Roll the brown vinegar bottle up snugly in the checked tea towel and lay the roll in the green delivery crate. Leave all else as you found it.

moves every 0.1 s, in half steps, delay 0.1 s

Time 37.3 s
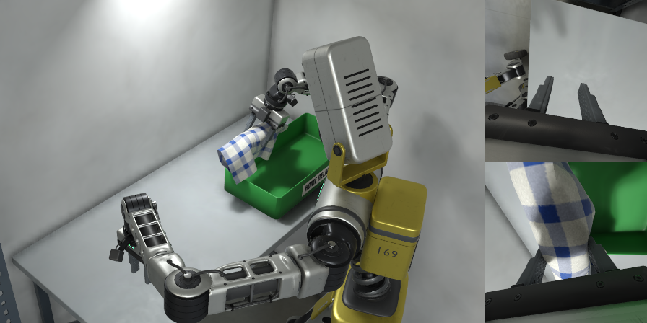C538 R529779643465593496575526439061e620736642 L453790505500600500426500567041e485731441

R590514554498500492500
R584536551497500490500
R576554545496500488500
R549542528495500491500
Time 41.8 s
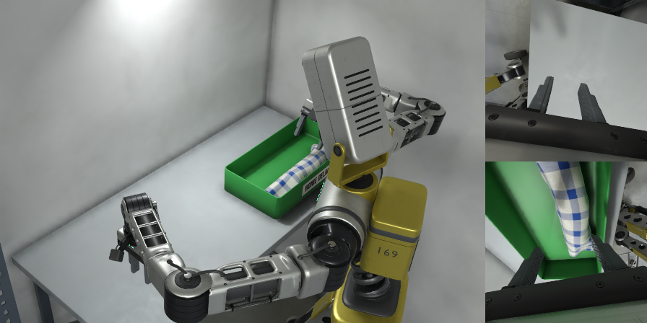C538 R566781647468594487576517437078e647742622 L453790505500600500426500567041e485731441

hold
R500500500
hold
hold
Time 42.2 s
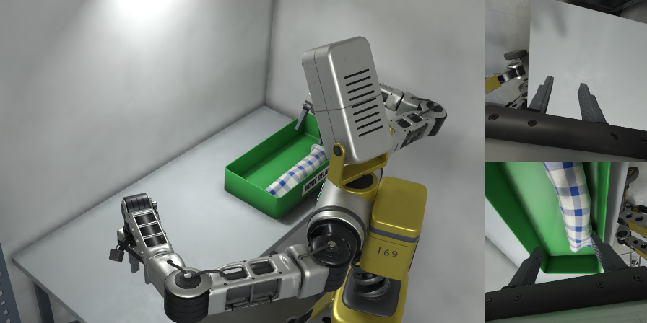C538 R566780647467594487576518438078e647742621 L453790505500600500426500567041e485731441

hold
hold
hold
hold
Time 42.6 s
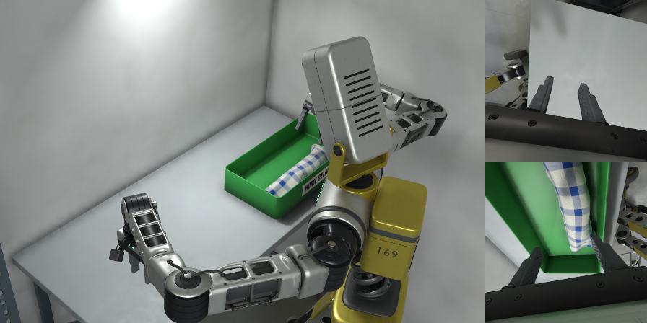C538 R566780647467594487576518437078e647742621 L453790505500600500426500567041e485731441

hold
hold
hold
hold
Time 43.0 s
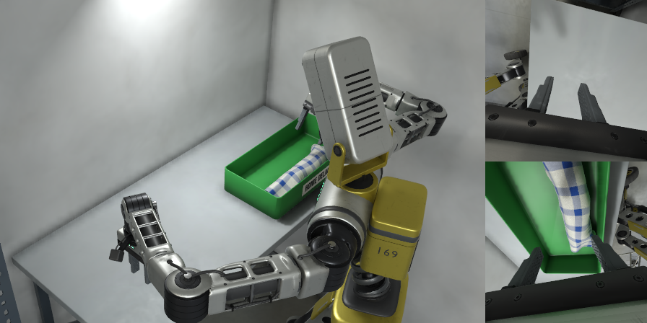C538 R566780647467594487576518437078e647742621 L453790505500600500426500567041e485731441

done
